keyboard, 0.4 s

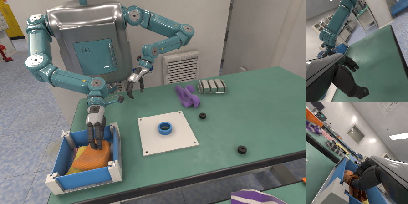R -218 437 388, 2 86 -52, 3 -52 -86, 3, tips 16 37 124, 21 56 125, 4 54 125. L -123 461 747, -5 100 -7, 63 9 77, 63, tips 15 -8 124, 21 -85 125, 4 -86 125. Base. Camera 503, -5 57 82, 100 8 0

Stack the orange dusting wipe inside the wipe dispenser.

R> r1 w2 k1 e3 x3 thumb 0 4 0 index 0 -6 0 middle 0 -6 0
